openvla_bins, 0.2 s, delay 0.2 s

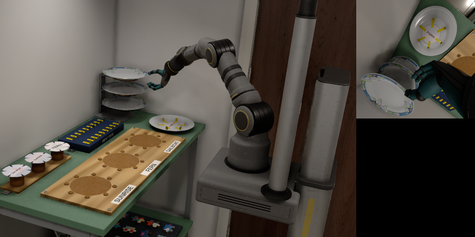R -119 -173 2003, -85 -11 51, 4 96 27, 31, tips 13 18 105, 18 61 105, 4 61 106. Base. Camera 731, 8 -94 -34

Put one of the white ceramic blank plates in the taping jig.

128 128 128 128 128 128 97 128 128 128 128 128 128 128 128 128 128 128 128
